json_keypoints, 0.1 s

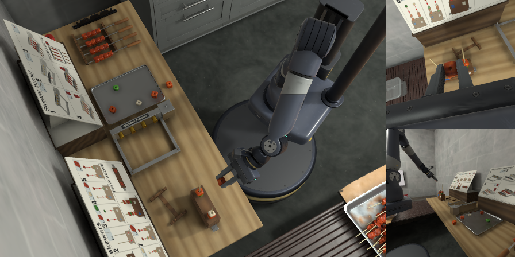R 529 31 270, 68 -32 -66, -42 -91 0, 24. Base. Camera 904 178 1621, -31 -23 -92, -62 78 2
{"arm": {"points": [447.7, 69.5, 349.9, 538.0, 50.9, 270.1, 519.6, 11.4, 270.3]}, "base": [0.0, 0.0, 0.000]}

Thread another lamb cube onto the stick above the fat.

{"arm": {"points": [469.4, 106.2, 345.5, 558.8, 86.3, 265.7, 543.5, 52.2, 265.8]}, "base": [0.0, -0.1, 0.000]}
